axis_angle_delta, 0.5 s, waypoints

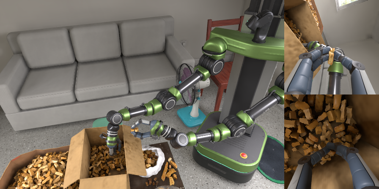R 758 -495 61, -8 1 -100, -96 -26 7, 0, tips 0 -11 144, 12 -4 141, -12 15 147. L 723 -367 297, 49 -87 -10, -24 -25 94, 5, tips 0 12 145, 12 -11 146, -12 -10 146. Camera 1285 126 1078, -63 -48 -60, -58 81 -5

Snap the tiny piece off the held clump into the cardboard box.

right position: 0.0 0.1 -0.7; thumb: 0.0 1.7 -0.8; index: 0.0 -0.4 -0.2; middle: 0.0 -2.4 -1.1
left position: 0.0 0.0 0.0; gripper: 0.0; thumb: 0.0 -2.0 -0.9; index: 0.0 2.1 -1.1; middle: 0.0 1.9 -1.0
